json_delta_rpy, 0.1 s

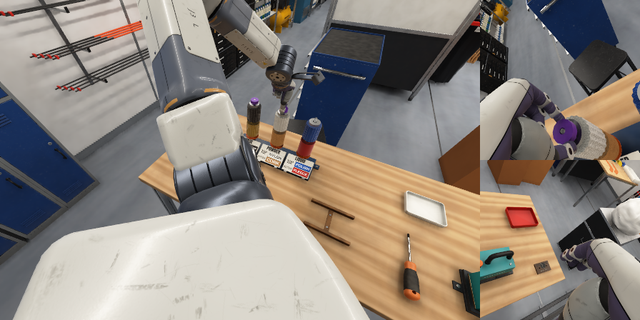R 611 -134 455, 0 0 -100, 100 0 0, 96, tips 15 -12 123, 21 106 124, 4 106 125, -13 107 122, -28 104 102. L 343 640 235, 0 0 -100, -56 -83 0, 14, tips 16 -27 124, 15 -67 125, 6 -45 62, -10 -43 56, -22 -42 51. Base. Head 79 49. Camera 65 76 649, 13 64 -76, 98 -20 0

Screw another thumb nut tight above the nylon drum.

{"left": {"grip": 0.00, "thumb": {"thumb_x": -0.5, "thumb_y": 1.0, "thumb_z": 0.5}, "index": {"index_x": -0.8, "index_y": -1.9, "index_z": 1.2}}}
